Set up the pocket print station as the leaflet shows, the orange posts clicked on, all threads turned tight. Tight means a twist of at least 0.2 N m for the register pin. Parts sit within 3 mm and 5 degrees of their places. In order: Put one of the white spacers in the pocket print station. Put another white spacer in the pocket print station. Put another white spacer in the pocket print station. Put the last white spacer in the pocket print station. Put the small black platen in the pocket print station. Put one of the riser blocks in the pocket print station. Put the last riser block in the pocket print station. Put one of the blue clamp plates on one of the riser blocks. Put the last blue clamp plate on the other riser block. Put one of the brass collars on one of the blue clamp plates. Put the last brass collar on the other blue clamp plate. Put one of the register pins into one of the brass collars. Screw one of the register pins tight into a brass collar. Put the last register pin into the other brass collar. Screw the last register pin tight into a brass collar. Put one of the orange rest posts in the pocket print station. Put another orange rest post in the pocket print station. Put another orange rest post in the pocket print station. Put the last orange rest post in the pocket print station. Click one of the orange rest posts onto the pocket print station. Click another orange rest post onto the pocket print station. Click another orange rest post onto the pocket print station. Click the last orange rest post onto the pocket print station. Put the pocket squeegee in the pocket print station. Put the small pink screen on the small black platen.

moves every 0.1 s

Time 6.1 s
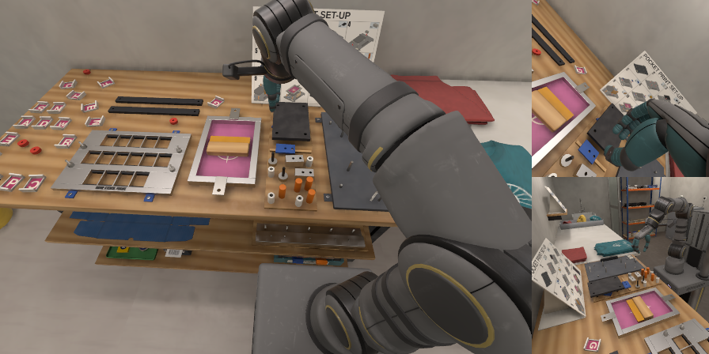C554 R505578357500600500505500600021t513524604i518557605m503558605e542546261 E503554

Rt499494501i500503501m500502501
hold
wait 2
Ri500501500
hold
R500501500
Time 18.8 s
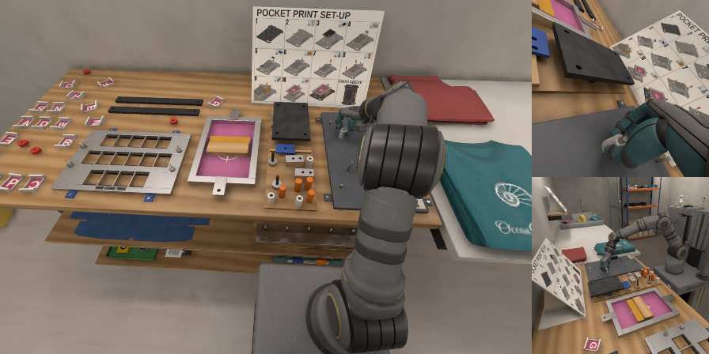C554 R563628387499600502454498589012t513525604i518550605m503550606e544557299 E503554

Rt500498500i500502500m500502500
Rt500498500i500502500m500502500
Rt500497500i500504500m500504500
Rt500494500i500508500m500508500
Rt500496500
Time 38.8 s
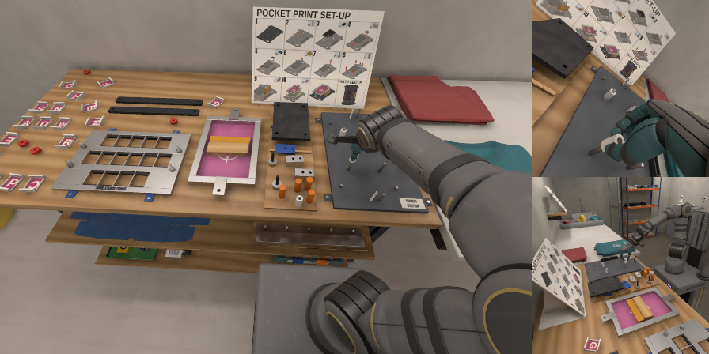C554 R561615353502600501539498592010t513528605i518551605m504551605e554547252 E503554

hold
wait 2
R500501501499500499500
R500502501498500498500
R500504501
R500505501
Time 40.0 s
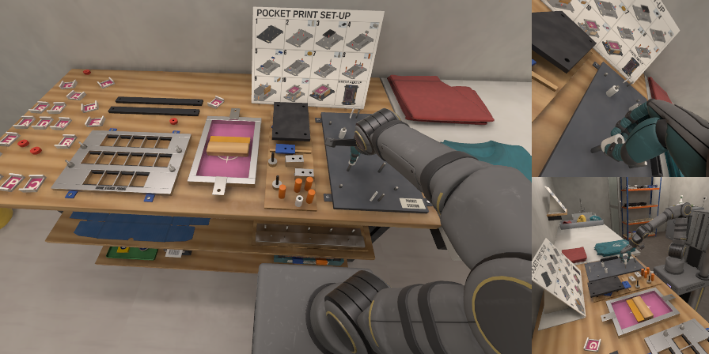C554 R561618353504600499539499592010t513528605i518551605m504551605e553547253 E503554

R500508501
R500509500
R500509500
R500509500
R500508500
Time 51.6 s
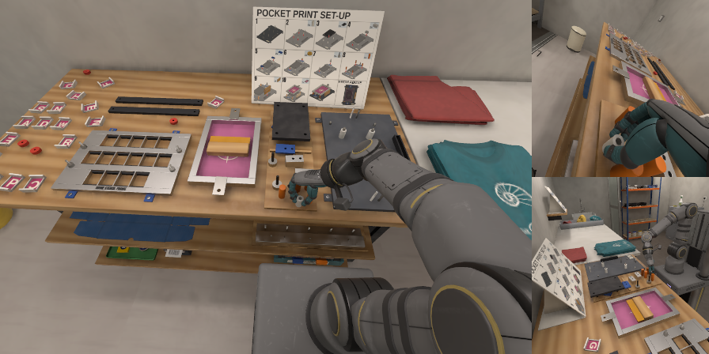C554 R523628325491598485416500555011t513525604i518548605m503550605e544546251 E503554

R500486500i499497499
R501469501
R506449503
R514439506
R533449514
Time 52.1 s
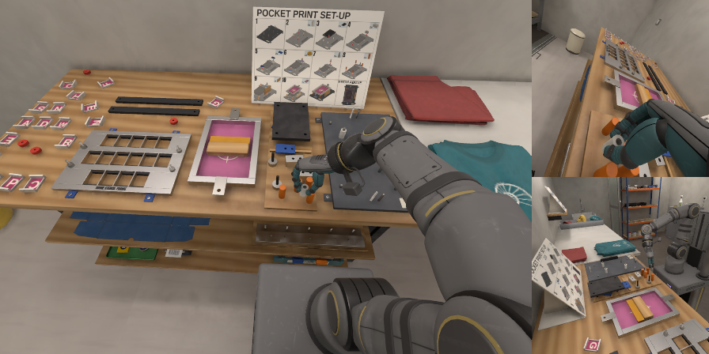C554 R525613326491599486416500555011t513525604i517548605m503549605e544547247 E503554

R553467523500500500500t500506498
R569485530t500507498i500496499
R578496533t500508498
R581500534501500500500i500495498
R581502534t499507498
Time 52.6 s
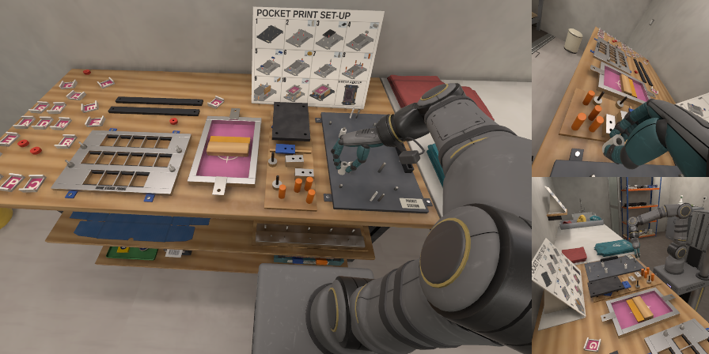C554 R551607337490598486416499555010t513526604i518548605m503550605e546546261 E503554

R581502534
R580503534
R575507531
R565512527500499499500
R546521519
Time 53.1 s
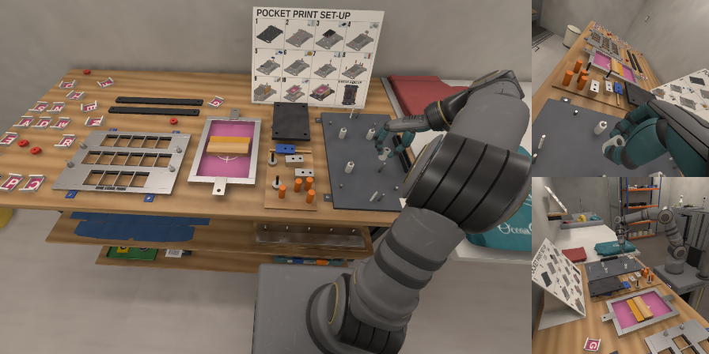C554 R579609349490599486416499554010t512525604i518547605m503550605e553552286 E503554

R526527511
R512524505
Rt501506499i500497500
Rt501505499i500498500
R500503500
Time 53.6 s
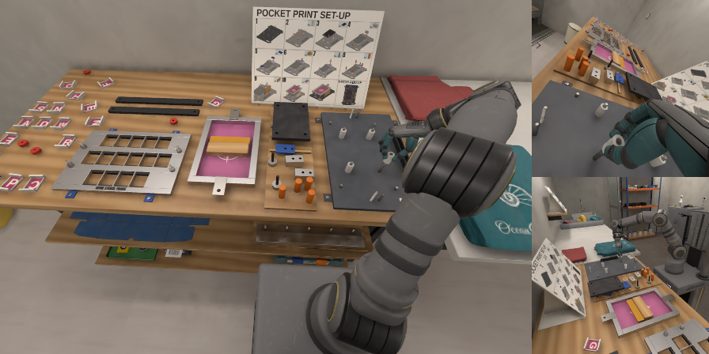C554 R584615351491599486416499554011t513525604i518548606m503550605e557555292 E503554

Rt500505499
hold
hold
R500502500501500501500
R499502500
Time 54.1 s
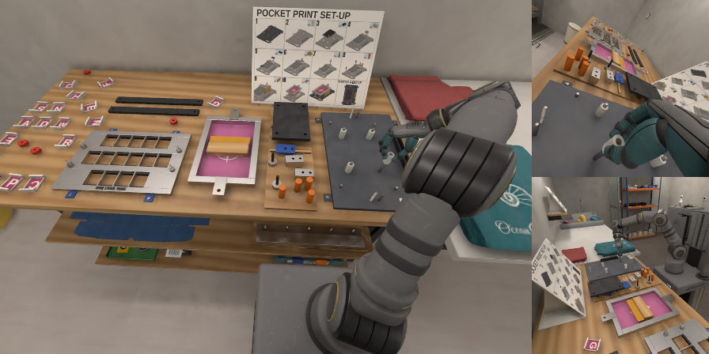C554 R584615351490599487416499554011t513525604i518548605m503550605e557555292 E503554

R499504500
R499505500501500501500
R500507500
R500508500
R500508500
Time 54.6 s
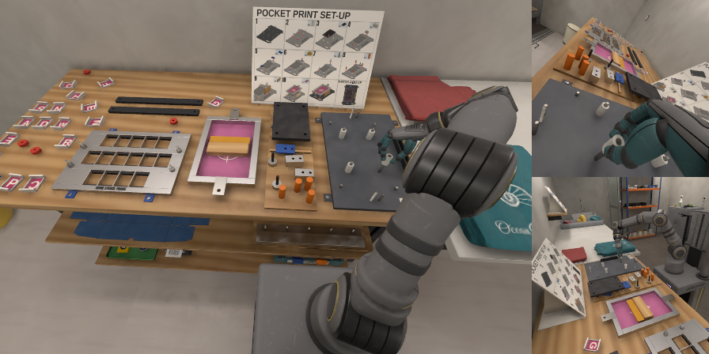C554 R583617351489599488416498554011t513525604i518548605m503550605e558555292 E503554

R500508500
R500508500
R500509500
R500509500
R500509500
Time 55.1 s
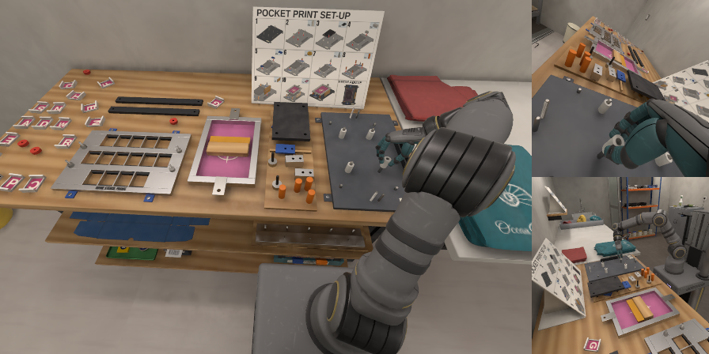C554 R583620351489599488416498554011t513525604i518548605m503550605e558556293 E503554

R500508500
R500508500
R500509500
R500509500
R500509501
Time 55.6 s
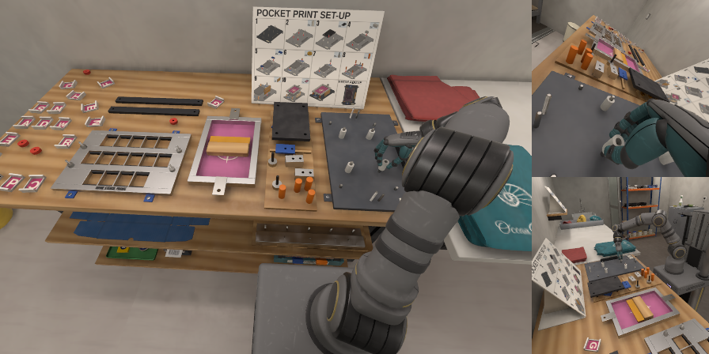C554 R583623351489599488416498554011t513525604i518548605m503550605e558556293 E503554

R500508501
R500508500
R500508500
R501509500
R501509500
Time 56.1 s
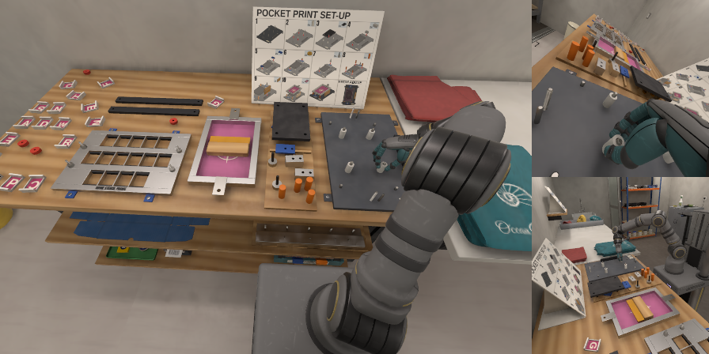C554 R583626351489599488416497554011t513525604i518548605m503550605e558557294 E503554

R501509500
R500508500
R500506500
hold
Rt499506498i499496498
Rt499507498
R500503500t499508498m501497499
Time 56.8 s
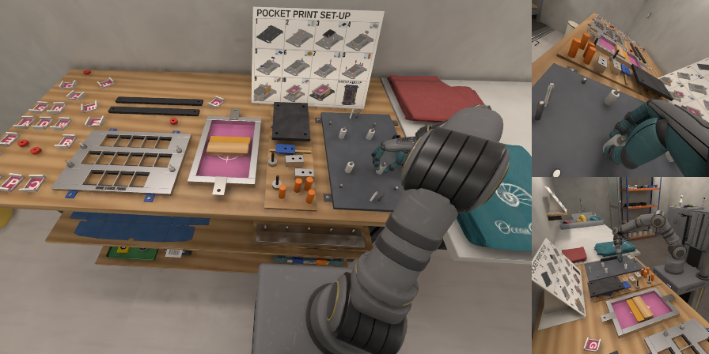C554 R584628351489599488416497554010t513526604i517547605m504549605e559557295 E503554

hold
R500501500
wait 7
Rt500507498
Rt500503499i500498499m500498499
Rt500499500i500501500m500501500
hold
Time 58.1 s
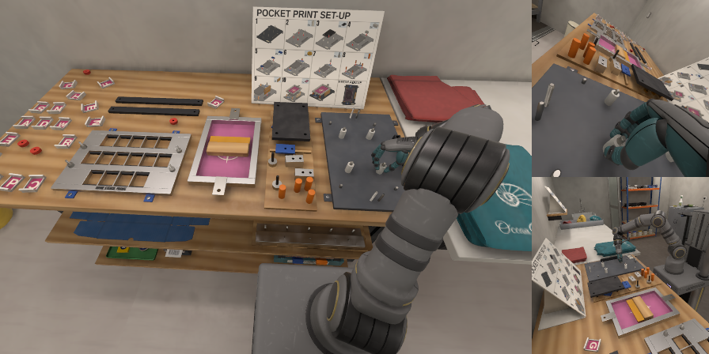C554 R583628351489599488416498554012t512524604i517548605m504550605e559557295 E503554

Rt500499500i500502500m500502500
Rt500498500i500502500m500502500
Rt500496500i500504500m500504500
Rt500492500i500511500m500510500
Rt500494500i500511500
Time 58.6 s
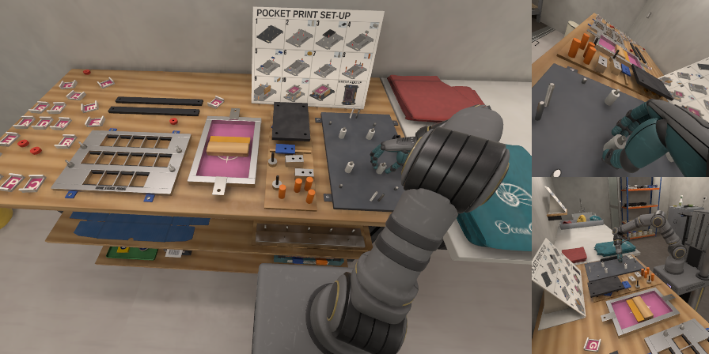C554 R583628351489599488416498554025t512519604i517556605m504557605e559557295 E503554

hold
hold
hold
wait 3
R500492500
R500478500
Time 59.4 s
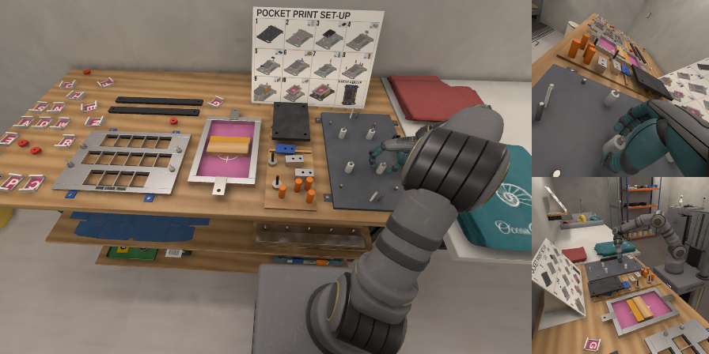C554 R583627351489599488416498554032t512517604i517561605m504562605e559557295 E503554

R496465506496506500500
R489460514489515501500
R481466523481524501500
R476479529476531502500
R474491532475534502500
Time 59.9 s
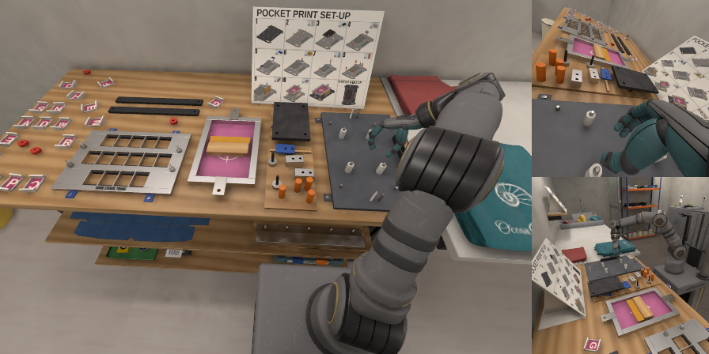C554 R578614357484595473431509572032t512517604i517561605m504562605e556556294 E503554

R474499531474537502500
R476501530475538501500
R478502528475539501500
R479502526476539501500
R480503525477539500500
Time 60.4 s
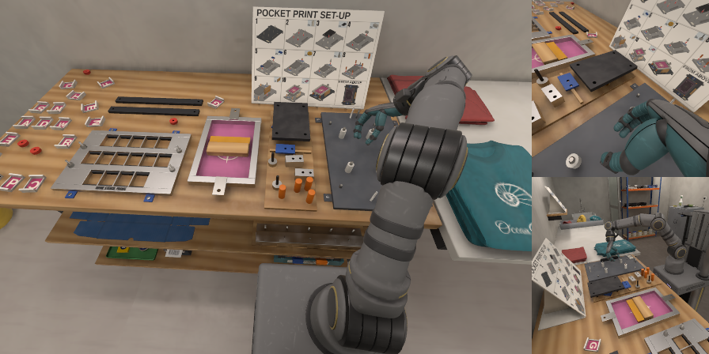C554 R568614368464582456472536589032t512517604i517561605m504562605e552559300 E503554

R480503524478540500500
R480503523479541500500
R481502522479541500500
R481502522480541499500e484509512
R481502522480541498500
